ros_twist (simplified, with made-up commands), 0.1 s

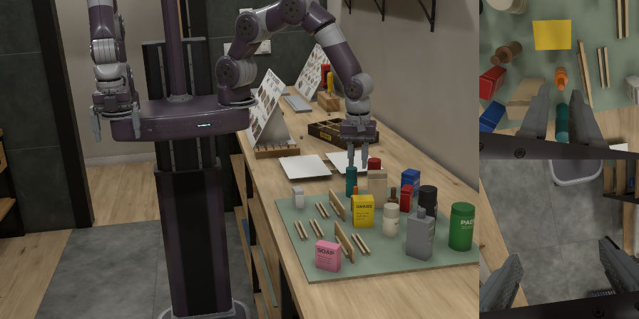R 307 -165 316, 0 0 -100, 0 100 0, 94. L 336 495 175, -5 2 -100, -42 -91 0, 26. Base. Camera 1661 44 705, -94 8 -34, 11 99 -7

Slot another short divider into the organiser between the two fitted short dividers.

right_twist: {linear: {x: 0.000, y: 0.000, z: 0.000}, angular: {x: 0.00, y: 0.00, z: 0.00}}
right_gripper: {position: 0.094}
left_twist: {linear: {x: 0.199, y: -0.106, z: -0.046}, angular: {x: -0.02, y: -0.05, z: 0.52}}
left_gripper: {position: 0.026}
cmd_vel: {linear: {x: 0.000, y: 0.000}, angular: {z: 0.00}}
